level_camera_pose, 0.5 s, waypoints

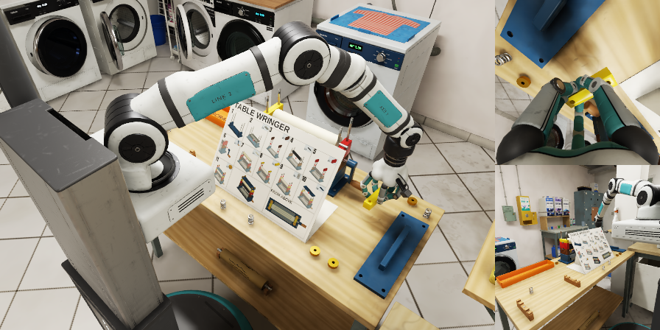R 406 802 745, 0 100 0, -67 0 74, 33, tips 0 -5 144, 10 -5 148, 17 29 146, -17 29 146, -10 -5 149. Base. Camera 879, 0 67 75, 100 1 0
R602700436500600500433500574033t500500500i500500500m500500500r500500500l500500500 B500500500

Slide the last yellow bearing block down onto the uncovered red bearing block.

R591712432500600500415500552018t500512492i477509483m489476488r511477488l523509483
